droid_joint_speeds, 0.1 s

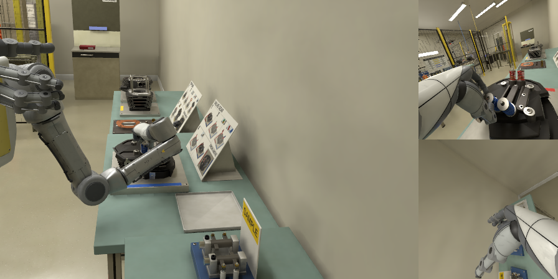R joints 75 70 -19 135 -119 90 -12, 529 -142 673, 67 74 -5, 66 -63 -40, 104, tips 9 -10 133, 25 112 135, 7 113 135, -11 113 131. L joints 14 12 63 95 -71 -99 94, 148 734 183, -29 44 -85, 91 -15 -39, 12, tips 16 -31 122, 18 -71 124, 6 -47 75, -11 -44 67. Torso joints 830. Base. Camera 989 -608 790, -36 87 -35, 92 40 5

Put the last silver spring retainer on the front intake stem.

[0.00, 0.00, 0.00, 0.00, 0.00, 0.00, 0.00, 0.00, 0.000, 0.000, 0.000, 0.000, 0.000, 0.000, 0.000, 0.000, 0.000, 0.000, 0.000, 0.000, 0.01, 0.01, 0.04, -0.04, 0.05, -0.01, -0.04, 0.91, -0.009, -0.002, 0.008, 0.008, 0.012, -0.005, 0.000, -0.010, -0.009, 0.000, -0.010, -0.009, 0.000, 0.000, 0.000, 0.00]
